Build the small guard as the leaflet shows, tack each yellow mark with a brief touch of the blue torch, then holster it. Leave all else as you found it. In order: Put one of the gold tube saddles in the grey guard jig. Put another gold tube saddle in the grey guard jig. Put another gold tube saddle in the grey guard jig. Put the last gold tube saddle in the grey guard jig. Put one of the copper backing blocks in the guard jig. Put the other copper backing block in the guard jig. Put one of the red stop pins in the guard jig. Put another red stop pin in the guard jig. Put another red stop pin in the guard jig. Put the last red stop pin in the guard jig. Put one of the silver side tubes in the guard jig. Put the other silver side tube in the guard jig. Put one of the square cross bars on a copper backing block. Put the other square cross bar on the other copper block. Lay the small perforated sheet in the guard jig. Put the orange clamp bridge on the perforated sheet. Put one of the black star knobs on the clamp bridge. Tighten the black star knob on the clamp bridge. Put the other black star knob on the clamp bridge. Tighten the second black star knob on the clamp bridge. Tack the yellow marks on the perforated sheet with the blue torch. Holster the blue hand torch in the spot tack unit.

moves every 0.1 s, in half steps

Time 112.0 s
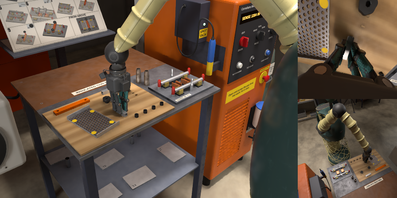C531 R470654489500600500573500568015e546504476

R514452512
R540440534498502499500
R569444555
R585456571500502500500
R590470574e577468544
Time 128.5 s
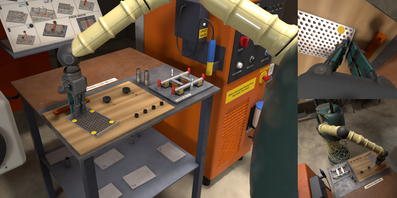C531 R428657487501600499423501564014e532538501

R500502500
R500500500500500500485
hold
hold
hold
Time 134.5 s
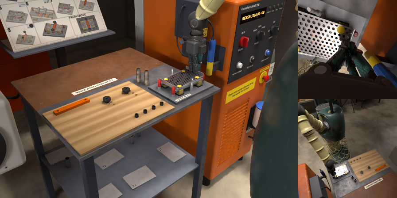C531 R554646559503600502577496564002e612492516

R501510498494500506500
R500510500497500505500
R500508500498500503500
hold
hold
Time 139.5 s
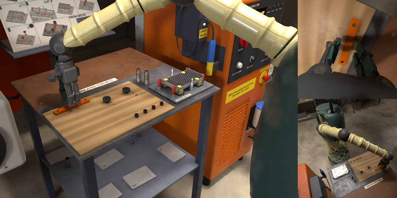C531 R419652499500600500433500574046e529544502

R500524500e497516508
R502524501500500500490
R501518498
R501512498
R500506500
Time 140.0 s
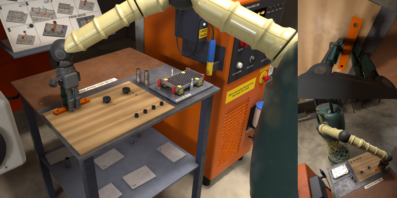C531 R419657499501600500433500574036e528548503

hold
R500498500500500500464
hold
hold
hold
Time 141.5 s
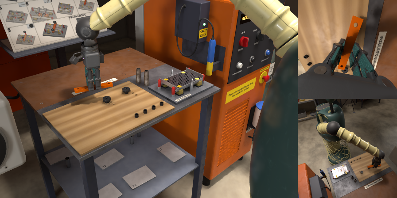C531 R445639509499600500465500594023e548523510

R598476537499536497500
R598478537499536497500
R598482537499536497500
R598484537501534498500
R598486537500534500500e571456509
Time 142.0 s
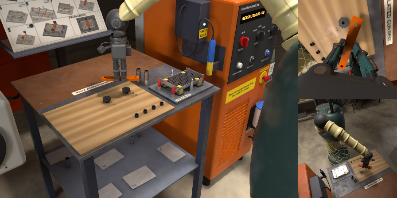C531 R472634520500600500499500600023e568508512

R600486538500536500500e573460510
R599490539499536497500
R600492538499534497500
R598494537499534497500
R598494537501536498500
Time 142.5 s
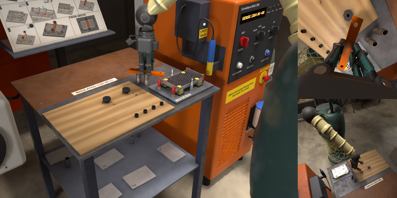C531 R499632530500600499532501595023e588497513

R598496537501536498500
R598498537501536498500e561476495
R598500537499538497500e560480497
R595502537498538499500
R588506534500536500500
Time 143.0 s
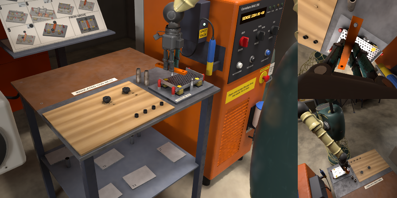C531 R526633541499600499564501577023e605490512

R577510529501534498500
R556514520502526497500
R533514512501516498500
R514508504501508498500
R504502501
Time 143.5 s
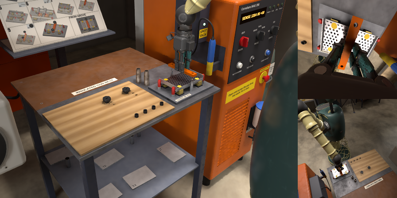C531 R537636545500600500576500565023e609488510

hold
R498496499500500500500
R500498500
R501506498
R501512498
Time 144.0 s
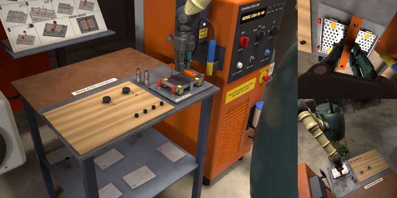C531 R537638545500600500576500564023e608489510

R498512499
R498510499
R501508498
R501510498
R498518499
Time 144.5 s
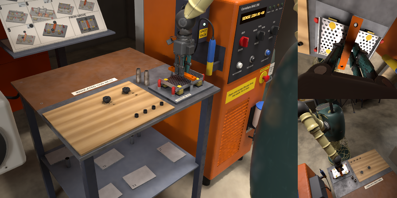C531 R537642545500600500576500564023e605490511

R498526499
R500524500
R501516498
R501508498
R498504499
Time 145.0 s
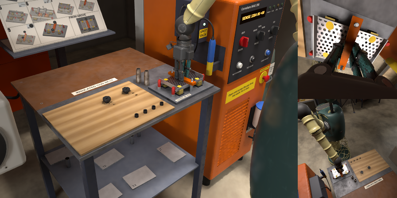C531 R537647545500600500576500564023e601492513

R498502499
hold
hold
R500502500499500502514
R500500500499500502509
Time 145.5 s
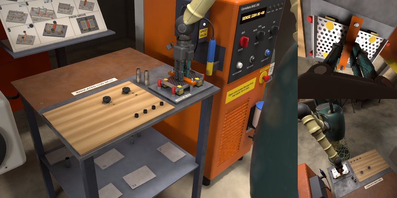C531 R537647545500600500576500564033e601493513

hold
hold
R499498497
hold
hold
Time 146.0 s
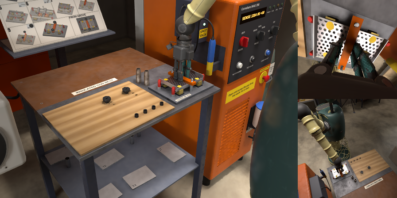C531 R537647545500600499576501564033e602493514

hold
R494474498e518492495
R482450495500498500524e523484487
R447448486500490500500e497490486
R409458478501486498500e464502488
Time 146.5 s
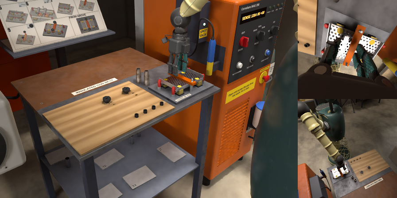C531 R529638543500600500573501568056e604490512

R385474474501484498500e442512493
R383484473500484500500e431520495
R383492473499486502500e426526496
R382502472499486502500e423532499
R382512472500484500500e418538501
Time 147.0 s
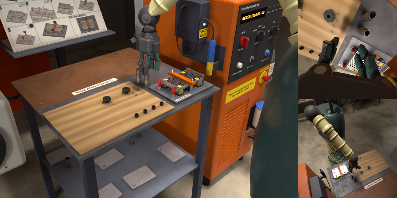C531 R496635535501600500563500578057e584496510

R385522474499484502500
R397536475501486503500
R415550480501488503500
R444552487501492503500
R473546494499494502500
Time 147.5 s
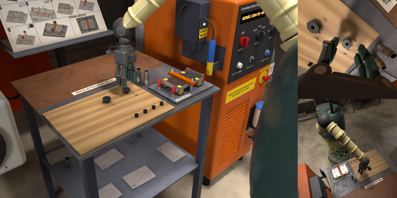C531 R473646530501600500553500585057e563509509

R494526498
hold
hold
R502510501502496501500
R502520501502492501500
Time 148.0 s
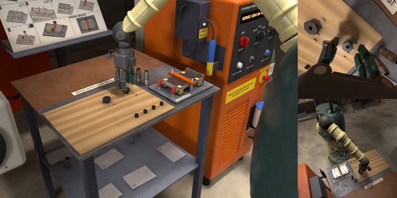C531 R473650530500600500551500586057e561511510

R502524501500492500500
R500522500500494500487
R500518500
R501512498
R501506498
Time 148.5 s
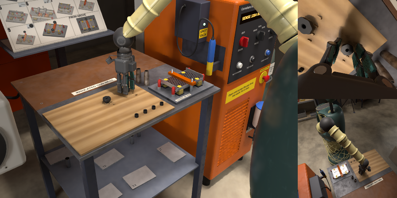C531 R473655530500600500548500588044e559514512

hold
R500500500500500500460
R500498500500500500460
R500498500500500500466
hold
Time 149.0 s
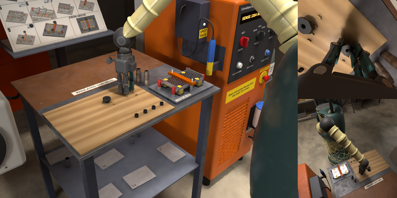C531 R473655530500600500548500588032e559514512

hold
hold
hold
hold
R503476499500498500500
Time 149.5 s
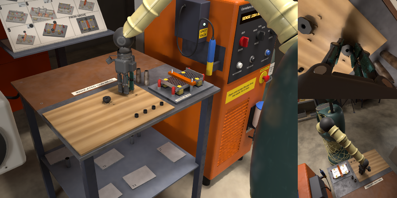C531 R473654530500600500548500588032e559514512

R506452502500490500500
R521438509500464500500e555478525
R537438517500438500500e577484547
R548448525500424500500e588492556
R555456529500420500500e588500559
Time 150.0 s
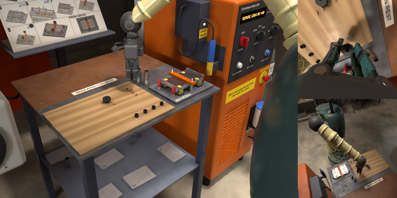C531 R482639534500600500500500600032e576509520

R559464530501420498500e590506560
R561472531501420498500
R563478532500418500500
R561482531500418500500
R563486532501418498500e588532552
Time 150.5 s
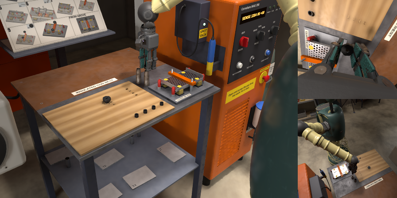C531 R500632543499600500428500570032e601513536

R564488530501418498500e589536550
R563492532501418498500e587538546
R563494532501416498500
R561498531500416500500
R562502529500416500500
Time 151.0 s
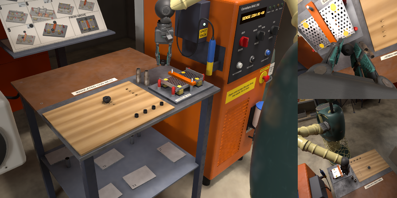C531 R517631552499600500400499496032e626524548

R556508528501420498500e570550532
R545512523501428498500e554548527
R529518514501446498500e532534517
R517516507501466498500
R509508501501484498500
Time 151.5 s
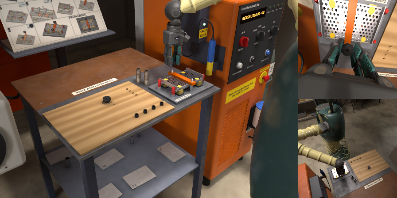C531 R527635557500600500415500447032e639535554

R503502499
hold
hold
R498508499
R499516497
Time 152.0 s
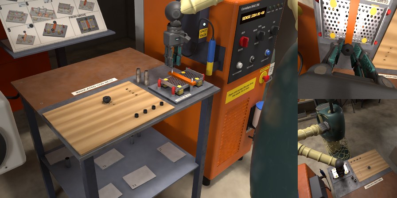C531 R527636557500600500415500447032e639535555

R499518497
R498514499
R498514499
R501516498
R501514498
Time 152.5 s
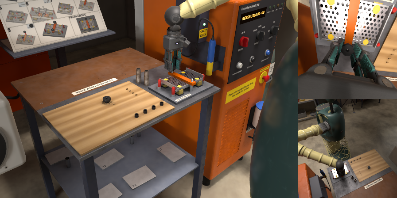C531 R527641557500600500415500447032e638536555

R500510500
hold
hold
R500502500500544500500e496492495
R501502498500590500500
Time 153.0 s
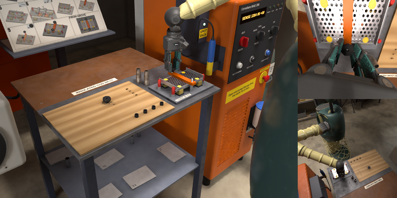C531 R526641557500600500405500468032e637536555

R501502498500606500500
R501502498500608500500e483464482
R501502498500606500500
R501502498499606502500
R501502498498608499500e471456471
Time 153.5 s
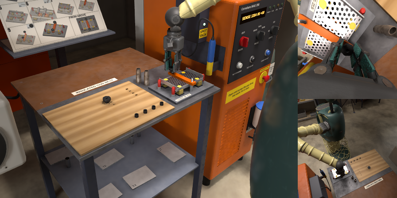C531 R527641557499600500423500564031e632525549

R501502498498610499500
R501502498498610499500
R499502497498614499500e452448456
R499502497499616497500
R499502497498618499500e441448448
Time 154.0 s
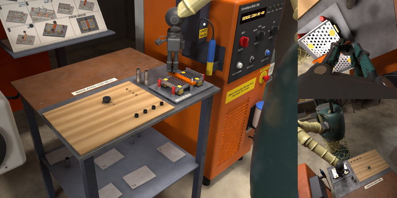C531 R527642557499600500521500598031e620510537

R499504497498616499500
R499504497498616499500
R499502497498616499500e433460438
R499502497498616499500
R499504497498616499500
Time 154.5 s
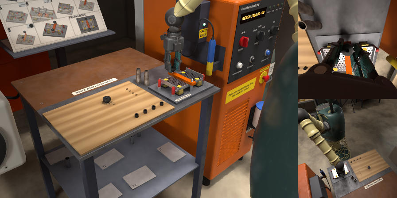C531 R527642557499600500597501523031e603498521

R499504497498618499500e425474436
R499504497500616500500
R499504497501616498500
R499504497499616497500e421492435
R499504497499614497500
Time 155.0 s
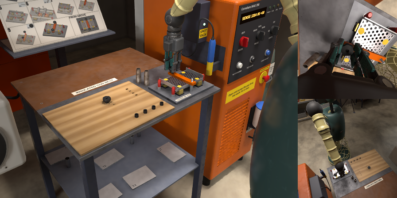C531 R527642557499600500563501423031e583492503

R501504498498616499500
R501504498498618499500e422508436
R499504497499618497500
R501504498499616497500e420520437
R499504497498596499500
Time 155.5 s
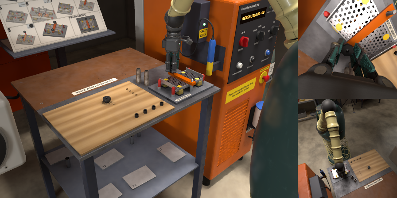C531 R526642557500600500459500409031e563494485

R501504498498552499500
hold
hold
R500500500500500500500
hold
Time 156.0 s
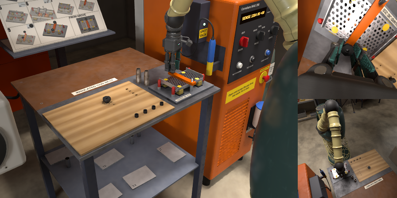C531 R526642557500600500446500416031e558496482

hold
hold
R500500500500498500515
R500502500500498500514
R499502497498490499500
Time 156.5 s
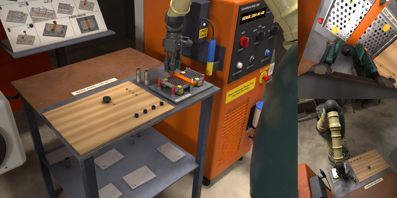C531 R527642557500600500448500415045e558496482

R499502497498450499500
R499500497500406500500
R501498498502388501500e571482559
R500498500500386500500
R498496499500384500500e575494564
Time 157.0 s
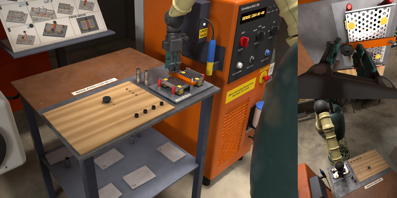C531 R527642557501600500537500407045e572493494

R498498499500382500500
R500498500500384500500
R500500500500384500500e575510567
R498500499500386500500
R500500500500384500500
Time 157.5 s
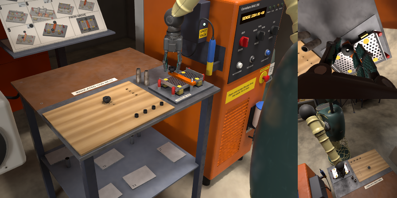C531 R526642557500600500600500494045e593494512

R501500498500384500500e576526570
R499500497500384500500
R500500500500384500500
R500500500500384500500e571546567
R498498499500384500500
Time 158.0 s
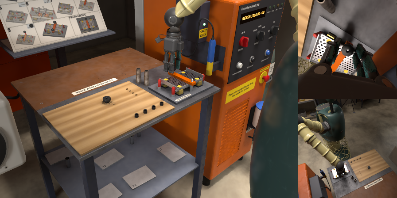C531 R526642557500600500548500588045e612504530

R500500500500386500500
R501500498500384500500e557556555
R499500497500384500500
R500500500500386500500e546558547
R500500500500390500500
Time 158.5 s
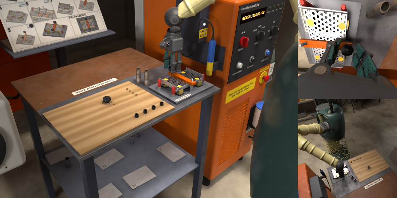C531 R526642557500600500443500582045e627519545

R499500497500392500500e534550535
R499500497500394500500
R500500500502396501500e526544527
R500500500502394501500
R501500498500394500500e520540521
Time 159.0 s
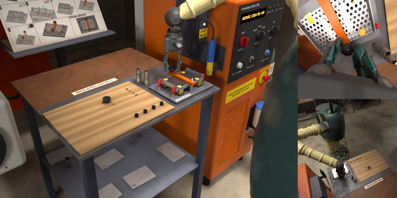C531 R527642557500600500400500493045e635532553

R499500497500394500500
R498500499500396500500e515536517
R498498499500396500500
R500500500500406500460e510528514
R501500498500444500460
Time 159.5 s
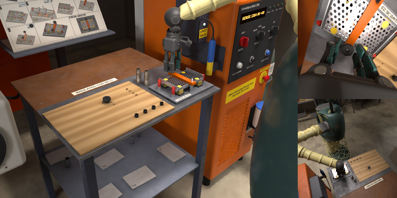C531 R526642557500600500446500416042e639541557

R499500497500482500460
R499498497500496500466
R499498497500500500500
hold
hold
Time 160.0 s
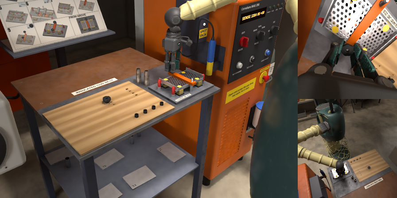C531 R526642557500600500449500414031e639541558

hold
hold
R501498498500544500500
R499500497500586500500e492478490
R499500497500602500500
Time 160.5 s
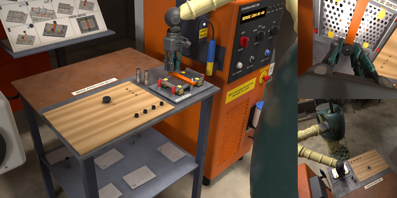C531 R526642557500600500418500443031e638539556

R499500497500606500500e486470486
R499500497500606500500
R499500497500606500500
R499500497500606500500e480462479
R499500497499606502500
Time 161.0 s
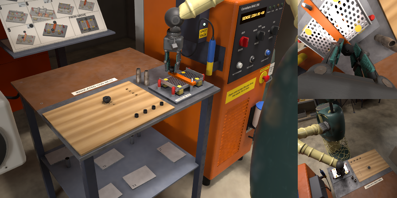C531 R527642557500600500408500540031e634529551

R499500497497606501500
R498500499498608499500e468454469
R498500499498610499500
R498500499498612499500e459450461
R499500497498612499500
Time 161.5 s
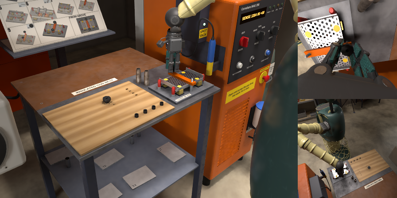C531 R527642557499600500490500599031e625516542

R499500497498612499500e450448452
R497500498498614499500
R498500499498616499500e440452446
R498500499498616499500
R499500497498616499500e435460440
